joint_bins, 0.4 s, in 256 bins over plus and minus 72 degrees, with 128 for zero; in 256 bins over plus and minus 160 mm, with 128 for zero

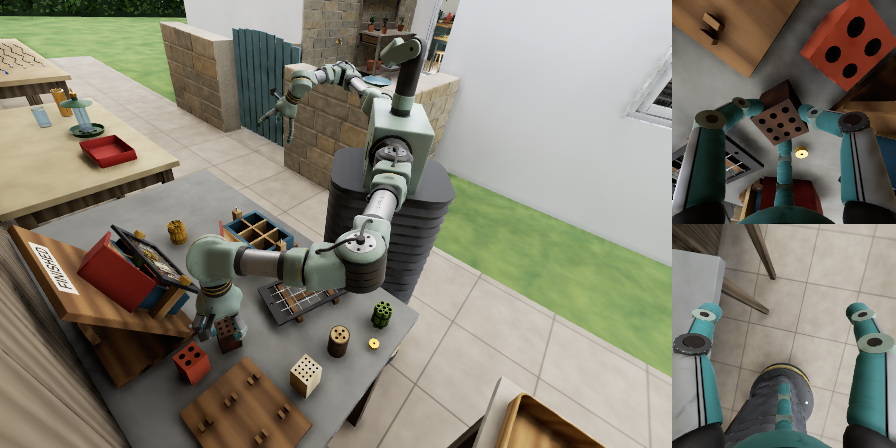R joints 107 63 -100 126 -139 99 -2, 492 -316 198, 46 -10 -88, -73 -60 -31, 142, tips 0 -82 147, 71 41 147, -71 41 147. L joints 87 82 -95 87 -120 98 10, 400 581 70, 0 0 -100, 82 57 0, 46, tips 0 26 145, 31 -16 146, -29 -15 146. Torso joints 350. Base. Camera 179 963 738, -1 -78 -63, -99 -8 11

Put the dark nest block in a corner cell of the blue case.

128 128 128 128 128 128 128 255 128 128 128 128 128 128 128 128 128 142 128 132 132 117 153 109 56 128 128 128 128 128 128 128 128 128 128 128 128 128
